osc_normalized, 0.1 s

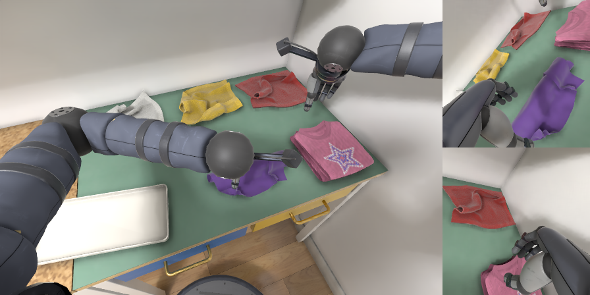R 608 -196 958, 0 -1 -100, 92 -38 0, 36, tips 15 21 125, 21 72 125, 4 72 126, -13 73 122, -28 75 109. L 419 -4 888, 0 0 -100, -100 -1 0, 80, tips 15 1 124, 21 -94 125, 4 -94 125, -13 -94 122, -28 -95 107. Base. Head 5 52. Camera 125 7 1341, 61 5 -79, 9 -100 0

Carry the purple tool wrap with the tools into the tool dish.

[0.029, 0.007, 0.005, 0.006, -0.004, 0.057, 0.24, 0.000, 0.000, 0.000, 0.000, 0.000, 0.000, 0.000, 0.000, 0.000, 0.000, 0.000, 0.000, 0.000, 0.000, 0.000, 0.039, -0.044, -0.004, 0.006, 0.003, 0.101, -0.67, 0.000, 0.000, 0.000, 0.000, 0.000, 0.000, 0.000, 0.000, 0.000, 0.000, 0.000, 0.000, 0.000, 0.000, 0.000, 0.000, 0.000, 0.000, 0.000, 0.000]
